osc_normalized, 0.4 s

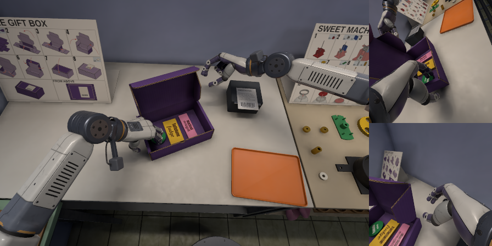R 719 -119 153, 4 68 -73, 98 11 16, 33, tips 15 23 125, 23 71 126, 6 71 126, -10 41 64, -22 40 58. L 575 144 63, 0 0 -100, -20 98 0, 52, tips 15 -13 125, 23 -80 126, 6 -80 125, -11 -43 76, -21 -39 59. Camera 314 118 631, 47 -18 -87, -31 -95 3

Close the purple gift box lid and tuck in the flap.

[0.066, 0.012, -0.173, -0.411, -0.162, 0.564, 0.30, 0.000, 0.000, 0.000, 0.000, 0.000, 0.000, 0.000, 0.000, 0.000, 0.000, 0.000, 0.000, 0.004, -0.006, 0.005, -0.135, -0.008, 0.492, 0.047, 0.060, 0.342, -0.08, 0.000, 0.000, 0.000, 0.000, 0.000, 0.000, 0.000, 0.000, 0.000, 0.007, 0.012, -0.053, 0.000, 0.000, 0.000]
